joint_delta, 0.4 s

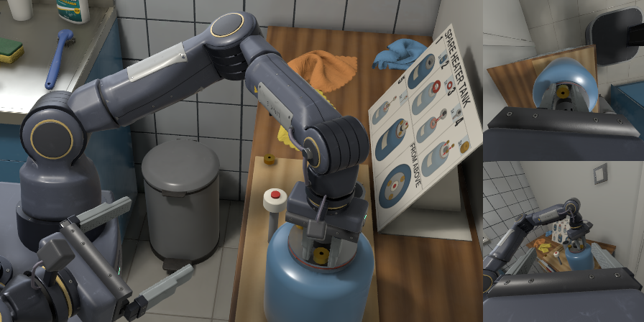R joints 5 -34 -12 143 67 56 81, 299 -138 1173, 63 77 -14, 74 -64 -21, 110. L joints 9 63 67 77 112 -94 -48, 520 31 981, 0 0 -100, -96 30 0, 30. Torso joints 504. Base. Camera 448 -664 1773, -6 75 -66, 100 10 2

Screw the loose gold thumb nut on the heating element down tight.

L476465431490553539992500 B500500500
